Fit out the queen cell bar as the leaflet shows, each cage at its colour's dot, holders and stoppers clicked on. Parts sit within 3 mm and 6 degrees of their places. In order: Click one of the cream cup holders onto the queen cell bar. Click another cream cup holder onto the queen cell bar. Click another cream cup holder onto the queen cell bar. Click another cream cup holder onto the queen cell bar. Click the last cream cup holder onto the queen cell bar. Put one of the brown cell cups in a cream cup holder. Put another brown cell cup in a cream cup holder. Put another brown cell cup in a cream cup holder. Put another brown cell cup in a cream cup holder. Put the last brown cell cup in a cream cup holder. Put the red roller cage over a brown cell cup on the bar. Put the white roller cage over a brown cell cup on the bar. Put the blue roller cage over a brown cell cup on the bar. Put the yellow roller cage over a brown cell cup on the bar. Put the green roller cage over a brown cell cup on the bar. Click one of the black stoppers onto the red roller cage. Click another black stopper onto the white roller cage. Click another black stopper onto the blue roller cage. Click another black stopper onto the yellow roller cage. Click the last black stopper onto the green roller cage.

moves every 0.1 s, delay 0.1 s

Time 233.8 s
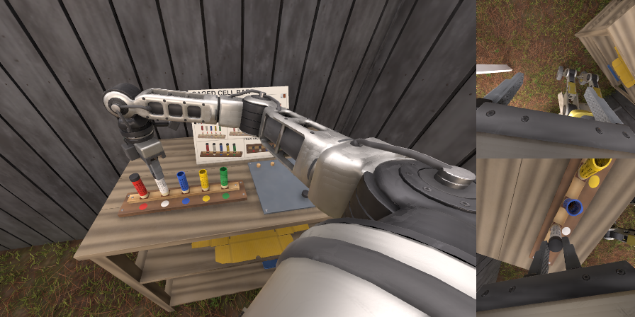C538 R441580335500600500574500433024e513535338 L389529225500600500572500569110e411484157 E456538

R500512500
R501515500500499499500
hold
R501514501
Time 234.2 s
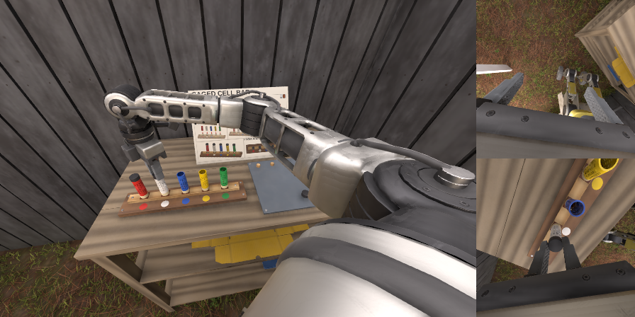C538 R441581335499600500578501437024e512536338 L389529225500600500572500569110e411484158 E456538

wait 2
R501507501
R501502501499500499514
R501500501
hold
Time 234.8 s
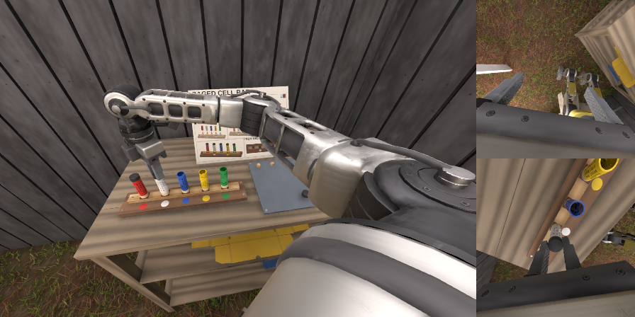C538 R441581335500600500578500437024e513535338 L389529225500600500572500569110e411484157 E456538

hold
R500498499
R501488499
R505479499
